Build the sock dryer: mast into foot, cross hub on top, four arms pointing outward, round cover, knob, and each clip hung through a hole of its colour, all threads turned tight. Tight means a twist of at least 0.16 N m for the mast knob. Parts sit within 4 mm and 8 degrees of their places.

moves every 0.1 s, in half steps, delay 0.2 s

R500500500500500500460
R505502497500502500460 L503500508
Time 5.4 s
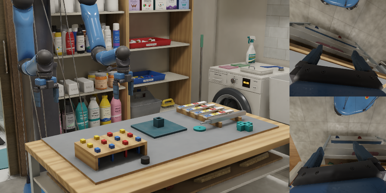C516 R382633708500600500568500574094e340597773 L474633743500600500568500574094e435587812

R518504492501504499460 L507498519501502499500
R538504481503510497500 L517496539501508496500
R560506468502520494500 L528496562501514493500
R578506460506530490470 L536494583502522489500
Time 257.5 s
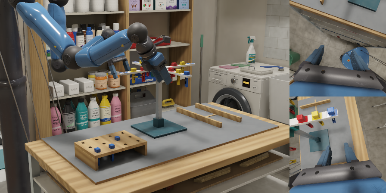C516 R521585618545583533559500419042e430565638 L472609761533592479430509430084e384594779

R429548445505498494500
R429548445505498494500
R429548445504498496500
R429548445502500494500
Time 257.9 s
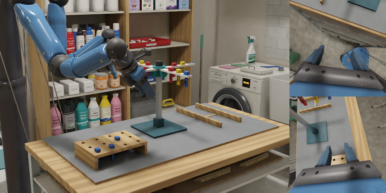C516 R505596606549580536559501419042e418573634 L472609761533592479430509430084e384594779

R430548443502500494500
R427548443504498496500
R427546443504498496500
R429546445504500496500
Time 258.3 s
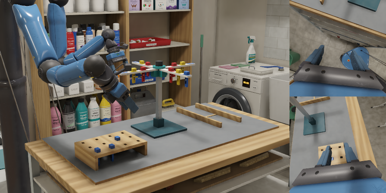C516 R489607594552576539560500420042e408577631 L472609761533592479430509430084e383594779

R430546446504500496500
R436544451
R444542458500500497500
R458540469501500499500
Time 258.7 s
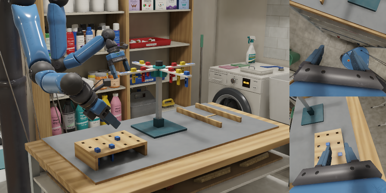C516 R474617582555573542560500420042e400577626 L472609761533592479430509430084e383594779

R470536479501500499500
R484526488
R493518496
hold
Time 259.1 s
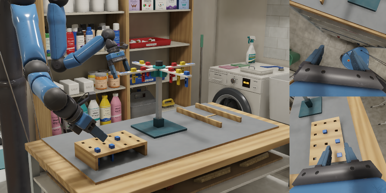C516 R464626575556571543561500420042e397575621 L472609761533592479430509430084e383594779

hold
hold
R500500500
hold
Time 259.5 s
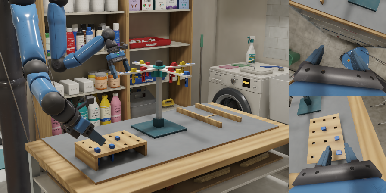C516 R463628574556571543561500420042e396575621 L472609761533592479430509430084e383594779

hold
R500506500
R499514501
R497522500
R497526500
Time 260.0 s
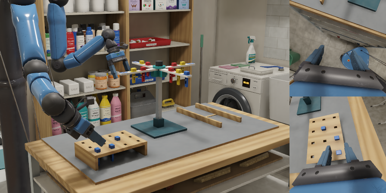C516 R463629574556571543561500420042e397574621 L472609761533592479430509430084e383594779

R499524501
R499518501500502500467
R500510500
R500504500500500500500
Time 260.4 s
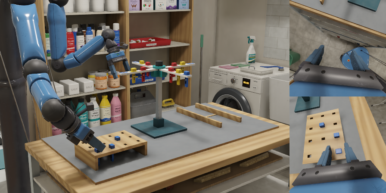C516 R463635574556571543560500420042e397574620 L472609761533592479430509430084e383594779

hold
R500500500
hold
hold
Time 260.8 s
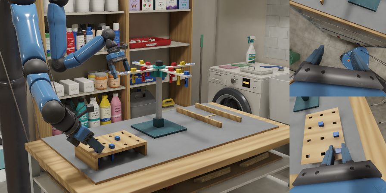C516 R463635574556571542560500420025e397574619 L472609761533592479430509430084e383594779

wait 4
R500502500
hold
hold
R500490500
R500474500
R500454500
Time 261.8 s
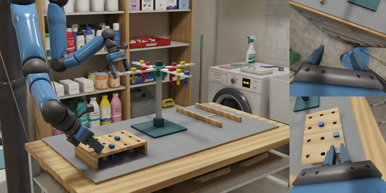C516 R463635574556571542560500420019e397573619 L472609762533592479430509430084e383594779

R500438500
R499432501
R500434503
R501438508
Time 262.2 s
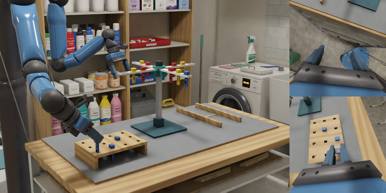C516 R463625574556571542560500420019e396575621 L472609761533592479430509430084e384594779

R500442518500502497500
R500448545498506496500
R500454572497508495500
R500454591498508493500
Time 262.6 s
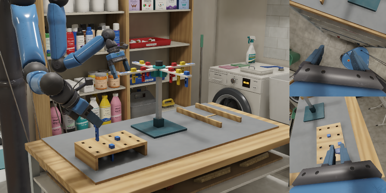C516 R462611577558571541559499419019e395577624 L472609761533592479430509430084e383594779

R499454601499506492500
R501456602499504492500
R502456600502502491500
R503456599502500491500
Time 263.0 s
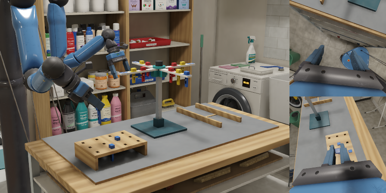C516 R462602594562569536554495416019e390587640 L472609761533592479430509430084e384594779

R505456600504500493500
R508454603504498493500
R510452603505496494500
R512452601505494494500
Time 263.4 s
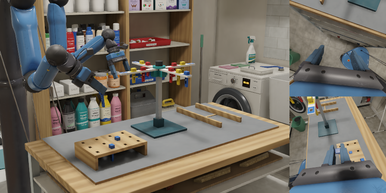C516 R463592619567565536552492415019e384592654 L472609761533592479430509430084e384594779

R513452600507492495500
R517452598507492495500
R520454598507492495500
R523454598507492498500
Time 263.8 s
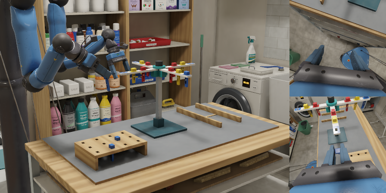C516 R466581641568561541556493417019e382593662 L472609762533592479430509430084e384594779

R526454598506492500500
R530456596504492501500
R533458596503492503500
R536460596502494504500
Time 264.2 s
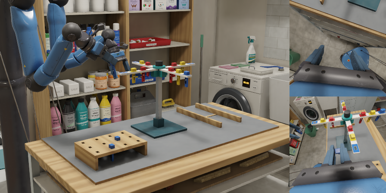C516 R470572660566559546560496420019e384593664 L472609761533592479430509430084e383594779

R538464595502496504500
R541468595500500506500
R543472597498502509500
R546478596495502509500
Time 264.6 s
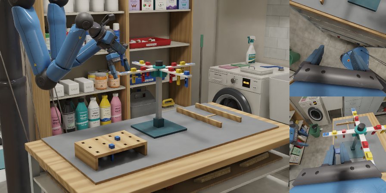C516 R479563683562561550563499422019e394592666 L472609761533592479430509430084e383594779

R545486594495504509500
R544498587495506509500
R537508576492508509500
R526516549495506506500
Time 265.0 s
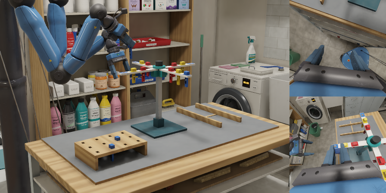C516 R489559704559567546561501421019e409587673 L472609761533592479430509430084e383594779

R513518525497504503500
R505512507
R500504500
hold
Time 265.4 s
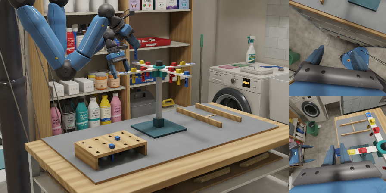C516 R494562714558571541558500418019e413585680 L472609762533592479430509430084e383594779

hold
R500500500
hold
hold
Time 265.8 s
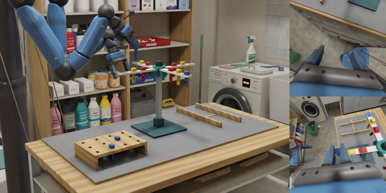C516 R494563714558571541558500418019e413585680 L472609761533592479430509430084e383594779

hold
hold
hold
R500498500
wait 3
R499502499
R499506499
R497510500
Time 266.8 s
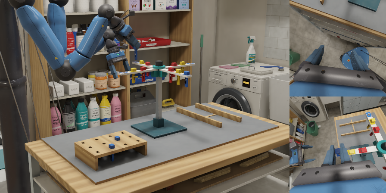C516 R494563714558571541558500418019e413585680 L472609761533592479430509430084e383594779

R499512501
R500514500
R500516500
R500510500
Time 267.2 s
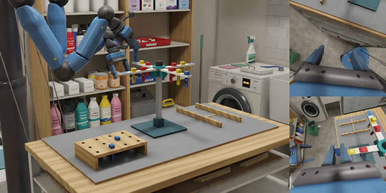C516 R493564714558571541558500418019e411586680 L472609761533592479430509430084e383594779

hold
hold
R499510499
R499522499
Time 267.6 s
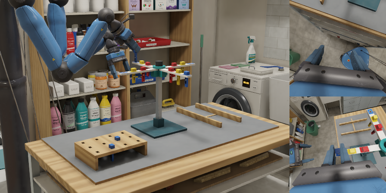C516 R494567714558571541558500418019e409586680 L472609761533592479430509430084e383594779

R500536500
R500544500
R500538500
R499524499500500500523
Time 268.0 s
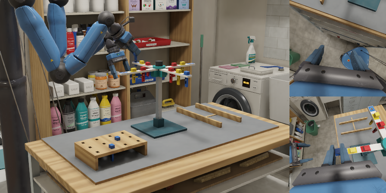C516 R494570714558571541558500418019e406588679 L472609761533592479430509430084e383594779

R499512499
R500504500
hold
R500500500
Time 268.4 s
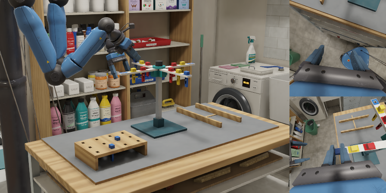C516 R493577713558571541558500418020e402589678 L472609761533592479430509430084e383594779

R500500500
hold
hold
R500488500
R499476499
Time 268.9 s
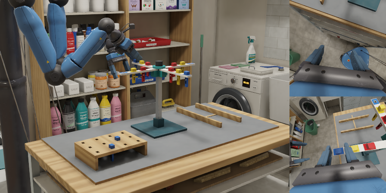C516 R494578714557571541558500418042e401590678 L472609761533592479430509430084e383594779

R491478486
R483486471501500499500
R470504449
R458518430501500496500
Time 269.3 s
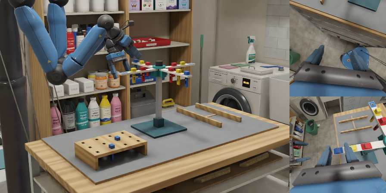C516 R492574712558571541558500418042e403589678 L472609762533592479430509430084e383594779

R453530418
R454538416503502497500
R458544415503502497500
R461546415501500496500
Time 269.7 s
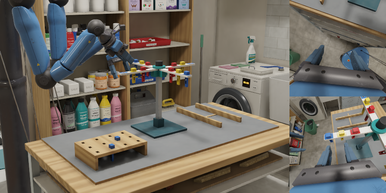C516 R485578698559569541558500418042e392592673 L472609761533592479430509430084e384594779

R466548414
R471548413501500499500
R476548409503500497500
R482550409503500497500
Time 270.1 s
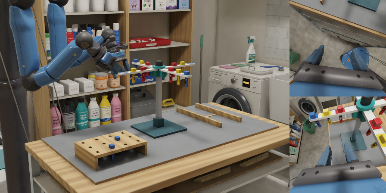C516 R475589677561567543557499418042e377594671 L472609761533592479430509430084e383594779

R487550409503500497500
R492548407
R497544404501500499500
R501542402501500496500
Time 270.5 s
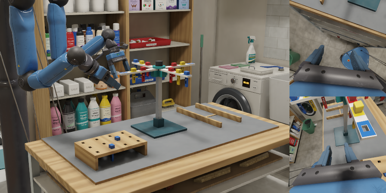C516 R471600657563564545558500418042e373595672 L472609761533592479430509430084e383594779

R504540402501500496500
R507536402501500499500
R508534400501498499500
R508532400
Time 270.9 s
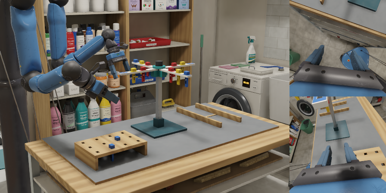C516 R471609635564561546558500419042e379594665 L472609761533592479430509430084e383594779

R509530399501500499500
R511530400501500499500
R508530400
R507530402500500500500
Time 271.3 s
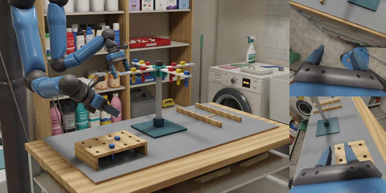C516 R473616613565559548559501419042e388591651 L472609761533592479430509430084e383594779

R503528409501500499500
R501528421
R501528439499500499500
R500526455
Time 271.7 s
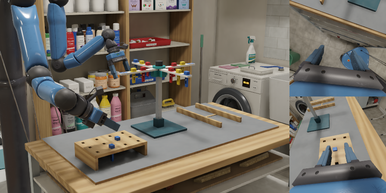C516 R475622594565558549560501420042e395583634 L472609761533592479430509430084e383594779

R500522473
R501516487
hold
hold
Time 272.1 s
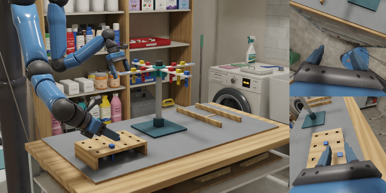C516 R475628583566557549560500420042e399576623 L472609761533592479430509430084e383594779

hold
hold
hold
R500514500500498500500
R500526500
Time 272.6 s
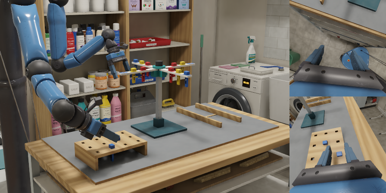C516 R475628583566558549560500420042e399575623 L472609761533592479430509430084e383594779

R501528499
R501526499500500500467
R500518500
R497508500
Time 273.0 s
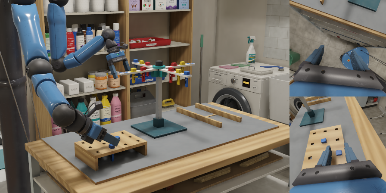C516 R475633583565558549561500420042e400573621 L472609761533592479430509430084e383594779

hold
hold
hold
hold
